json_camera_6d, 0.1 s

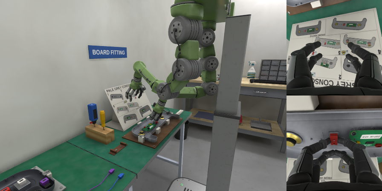R 82 190 1196, -32 85 42, -52 21 -82, 11, tips 18 -13 145, 18 13 145, -18 5 142, -18 -5 142. L -74 12 1191, -21 80 56, -70 28 -66, 69, tips 18 42 147, 18 -43 147, -18 -42 147, -18 42 147. Base. Camera 519, -1 -97 -25
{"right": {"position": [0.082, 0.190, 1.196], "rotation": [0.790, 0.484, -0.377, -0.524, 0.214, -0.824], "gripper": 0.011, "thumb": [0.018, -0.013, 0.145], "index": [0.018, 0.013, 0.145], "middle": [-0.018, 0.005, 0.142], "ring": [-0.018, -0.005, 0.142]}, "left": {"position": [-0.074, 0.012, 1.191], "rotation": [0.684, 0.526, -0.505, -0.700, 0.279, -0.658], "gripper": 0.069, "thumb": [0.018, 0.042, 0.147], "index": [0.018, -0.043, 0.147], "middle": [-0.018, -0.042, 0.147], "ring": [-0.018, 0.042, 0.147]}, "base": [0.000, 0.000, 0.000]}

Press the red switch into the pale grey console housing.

{"right": {"position": [0.084, 0.201, 1.199], "rotation": [0.791, 0.482, -0.378, -0.525, 0.216, -0.824], "gripper": 0.000, "thumb": [0.018, 0.017, 0.127], "index": [0.018, -0.029, 0.115], "middle": [-0.018, -0.028, 0.118], "ring": [-0.018, 0.028, 0.119]}, "left": {"position": [-0.074, 0.012, 1.191], "rotation": [0.684, 0.526, -0.505, -0.700, 0.278, -0.658], "gripper": 0.070, "thumb": [0.018, 0.042, 0.147], "index": [0.018, -0.042, 0.147], "middle": [-0.018, -0.042, 0.147], "ring": [-0.018, 0.042, 0.147]}, "base": [0.000, 0.000, 0.000]}
